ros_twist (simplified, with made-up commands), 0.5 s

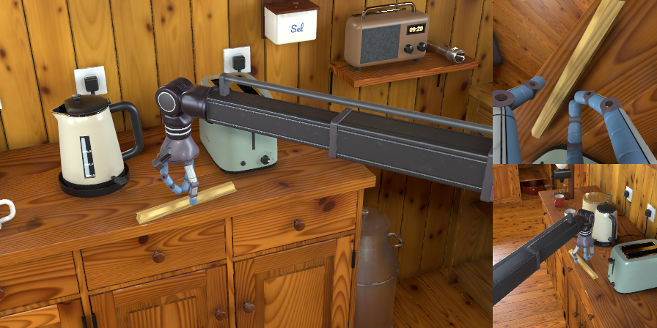R 138 986 37, 2 3 -100, 54 84 3, 33, tips 0 -56 147, 7 4 147, -8 4 147. Camera -1017 245 857, 79 38 -48, 43 -90 -2

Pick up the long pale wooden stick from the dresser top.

twist: {linear: {x: 0.000, y: 0.000, z: -0.014}, angular: {x: 0.00, y: 0.00, z: 0.00}}
gripper: {position: 0.033}
thumb: {thumb_x: 0.000, thumb_y: 0.000, thumb_z: 0.000}
index: {index_x: 0.000, index_y: 0.000, index_z: 0.000}
middle: {middle_x: 0.000, middle_y: 0.000, middle_z: 0.000}
